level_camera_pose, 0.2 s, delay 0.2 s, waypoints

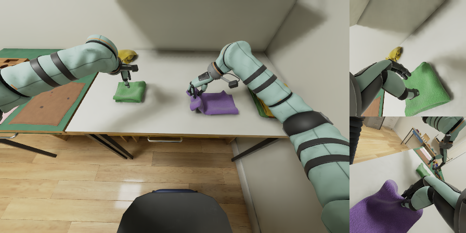R 93 388 355, -2 100 0, -100 -2 -1, 3, tips 9 30 105, 18 43 106, 3 47 105. L -207 354 409, 0 100 0, 19 0 -98, 37, tips 13 -15 105, 18 -64 106, 4 -64 105. Base. Head 0 41. Camera 1226, 0 84 54, 100 0 0
R523597339498600500400498499003t500500500i500500500m500500500 L448588352500600500519500402037t500500500i500500500m500500500 B500500500 E500500

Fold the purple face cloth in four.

R525595339499600501400499499000t510543472i496472481m501485492 Li500499500 B501500500
